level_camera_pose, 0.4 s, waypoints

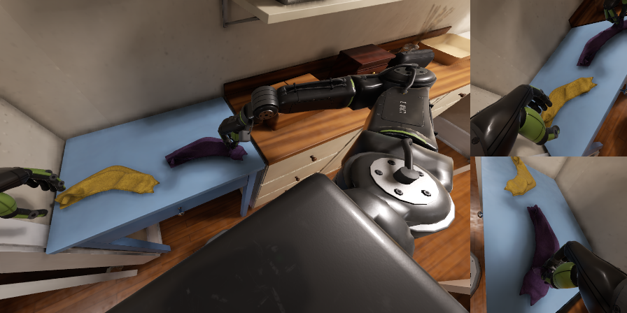R -13 463 351, 7 100 -3, -93 8 37, 0, tips 15 40 125, 22 54 127, 4 50 127, -13 47 122, -27 49 110. L -428 355 113, -1 100 0, -1 0 -100, 41, tips 15 -19 124, 21 -75 125, 4 -74 125, -13 -75 122, -28 -77 109. Base. Camera 640, 0 84 54, 100 0 0
R497616338507600497407508537000t500500500i500500500m500500500r500500500l500500500 L393589278499600500499500400041t500500500i500500500m500500500r500500500l500500500 B500500500

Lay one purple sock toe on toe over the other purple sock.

R487618341544588482419548532000t502521492i498486495m501492496 Lt500501500
